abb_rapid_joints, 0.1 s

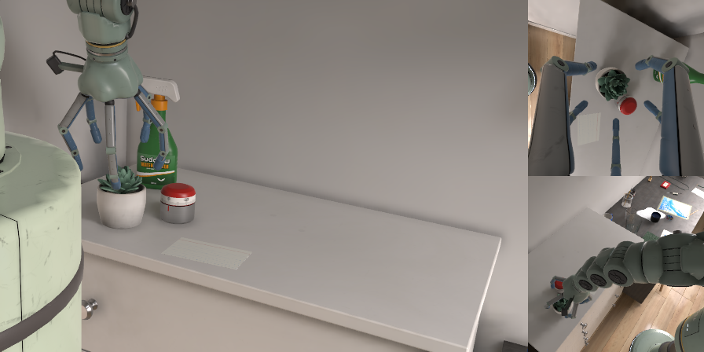R joints 6 17 -26 17 45 10 49, 619 242 125, 37 15 -92, 73 -66 18, 120, tips 0 -66 192, 63 -20 192, 39 53 192, -39 54 192, -63 -20 192. Torso joints 357. Camera -255 -397 431, 88 38 -29, 41 -91 8
MoveAbsJ [6.5,17.3,-26.3,17.4,44.5,9.9,48.9], vmax, fine, tool0;
g_MoveTo 119.8;
Set_thumb [0.0,-66.0,192.0];
Set_index [63.0,-20.5,191.6];
Set_middle [38.9,53.5,191.6];
Set_ring [-38.9,53.5,191.6];
Set_little [-63.1,-20.5,191.6];
Set_torso [356.9];

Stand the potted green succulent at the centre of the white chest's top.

MoveAbsJ [7.0,18.7,-26.2,16.8,40.2,9.2,51.9], vmax, fine, tool0;
g_MoveTo 108.1;
Set_thumb [0.0,-58.0,192.0];
Set_index [59.0,-19.5,191.6];
Set_middle [35.9,49.5,191.6];
Set_ring [-35.9,49.5,191.6];
Set_little [-59.1,-19.5,191.6];
